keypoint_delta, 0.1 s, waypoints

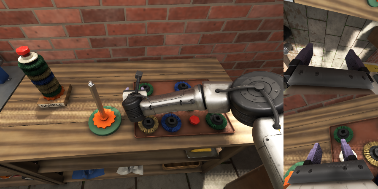R -31 484 422, -5 50 87, 100 0 5, 56. L -410 234 67, 0 100 0, 100 0 6, 94. Camera 581, 0 77 64, 100 0 0

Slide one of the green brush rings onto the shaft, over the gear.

R518501548520500507520500492 L500500500
